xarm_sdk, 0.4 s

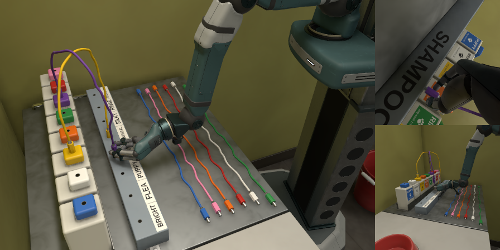R 721 157 77, 91 -36 -20, 36 93 -3, 10, tips 15 29 124, 15 64 125, 7 43 69. Base. Camera 636 862 726, -13 -76 -64, -99 16 1
arm.set_servo_cartesian([721.3, 157.5, 76.7, -171.7, 78.1, 166.8])
arm.set_gripper_position(85)
arm.move_thumb(15.4, 28.7, 124.3)
arm.move_index(15.3, 63.8, 125.1)
arm.move_middle(6.8, 42.9, 69.1)
base.move(0.0, 0.0, 0.0)

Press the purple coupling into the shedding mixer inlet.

arm.set_servo_cartesian([722.7, 155.0, 92.9, -179.7, 65.3, 156.1])
arm.set_gripper_position(89)
arm.move_thumb(15.5, 28.4, 124.3)
arm.move_index(15.5, 64.3, 125.0)
arm.move_middle(5.8, 43.9, 73.1)
